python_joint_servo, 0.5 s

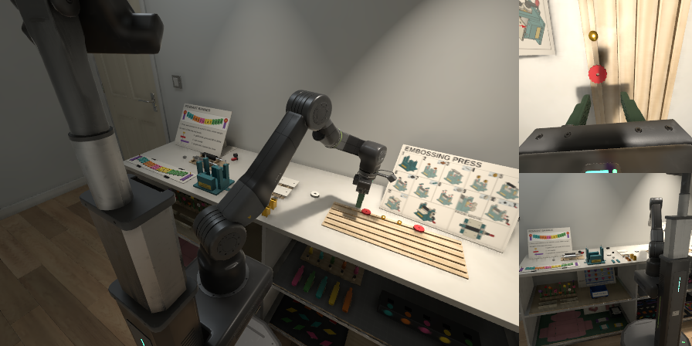R joints 23 52 61 0 67 66, 606 -304 69, 0 0 -100, -100 -1 0, 51. Torso joints 401. Base. Camera -312 -354 654, 75 45 -49, 52 -86 1
arm.servo_j([0.404, 0.914, 1.067, 0.002, 1.163, 1.156])
arm.gripper.move(0.051)
torso.move(0.401)
base.move(0.000, 0.000, 0.000)

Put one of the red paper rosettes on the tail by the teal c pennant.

arm.servo_j([0.451, 0.971, 0.979, -0.002, 1.190, 1.110])
